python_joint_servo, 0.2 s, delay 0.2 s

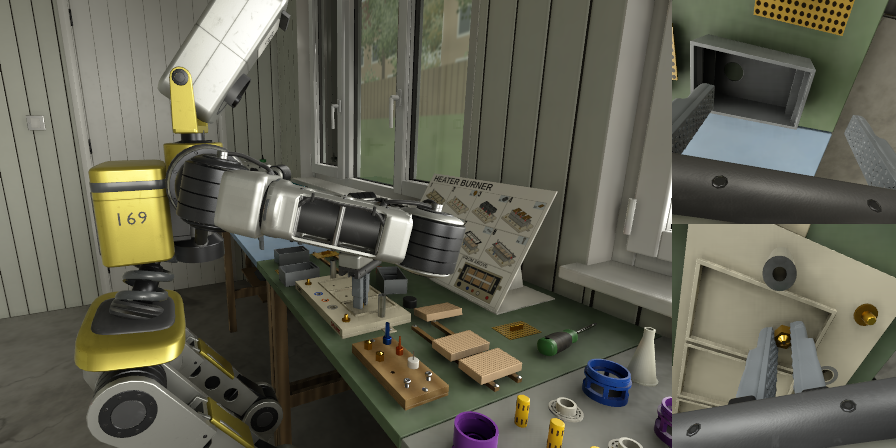R joints 76 32 -89 117 77 -89 -41, 350 -77 37, 0 0 -100, -81 -59 0, 13. L joints 96 91 -106 132 -97 83 -48, 289 346 62, 0 0 -100, -100 -2 0, 110. Torso joints 301. Base. Camera -6 -779 398, 38 89 -23, 92 -39 -1
right.servo_j([1.329, 0.559, -1.555, 2.042, 1.336, -1.559, -0.714])
right.gripper.move(0.013)
left.servo_j([1.676, 1.595, -1.855, 2.310, -1.693, 1.440, -0.829])
left.gripper.move(0.110)
torso.move(0.301)
base.move(0.000, 0.000, 0.000)

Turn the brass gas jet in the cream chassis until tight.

right.servo_j([1.269, 0.555, -1.492, 2.043, 1.302, -1.612, 0.233])
right.gripper.move(0.009)
